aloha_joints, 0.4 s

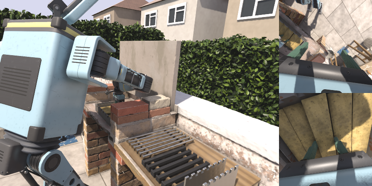R joints 85 21 -86 84 68 -83 98, 499 -88 48, 0 0 -100, 57 82 0, 56. L joints 129 67 -78 124 115 -110 63, 342 308 400, 0 0 -100, 0 100 0, 110. Torso joints 464. Base. Camera -538 -707 506, 89 39 -26, 41 -91 5
[2.258, 1.174, -1.359, 2.170, 2.010, -1.923, 1.093, 1.00, 1.491, 0.375, -1.500, 1.470, 1.194, -1.453, 1.713, 0.51, 0.464, 0.000, 0.000, 0.000]

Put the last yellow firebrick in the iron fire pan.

[2.257, 1.174, -1.360, 2.171, 2.010, -1.922, 1.093, 1.00, 1.480, 0.371, -1.503, 1.460, 1.186, -1.442, 1.709, 0.41, 0.464, 0.000, 0.000, 0.000]
